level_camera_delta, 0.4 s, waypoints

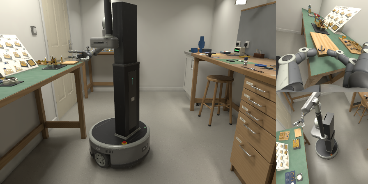R -601 212 1823, -39 17 -90, -90 -29 33, 28, tips 0 -27 158, 30 125 157, 0 24 160, -30 125 157. Base. Camera 1130, 0 30 96, 100 0 0

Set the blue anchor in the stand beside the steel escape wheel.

R496507495498501501501t500500500i500500500m500500500r500500500 B500500500
